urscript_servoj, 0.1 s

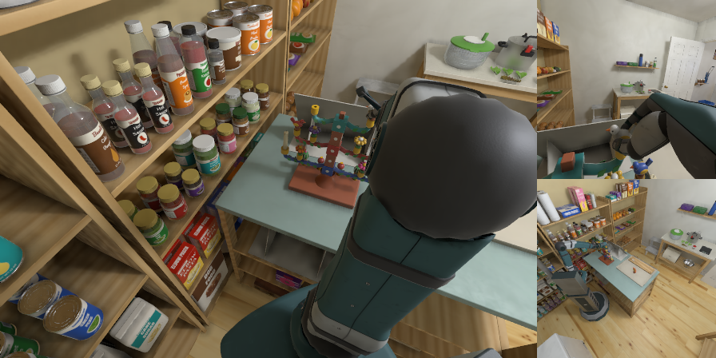R joints 47 -2 126 -8 45, 456 -374 369, 67 -10 -73, 12 -96 24, 8, tips 16 30 124, 15 61 126, 7 45 63. Torso joints 687. Base. Head -23 49. Camera 12 142 776, 61 -26 -75, -39 -92 0
servoj([0.8205, -0.0371, 2.1978, -0.1359, 0.7881])
rq_move(233)
set_thumb([0.016, 0.030, 0.124])
set_index([0.015, 0.061, 0.126])
set_middle([0.007, 0.045, 0.063])
set_torso([0.687])
set_base([0.000, 0.000, 0.0000])
set_head([-0.3993, 0.8499])

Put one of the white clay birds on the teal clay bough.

rq_move(231)
set_thumb([0.016, 0.028, 0.124])
set_index([0.015, 0.063, 0.126])
set_base([0.000, 0.000, 0.0001])
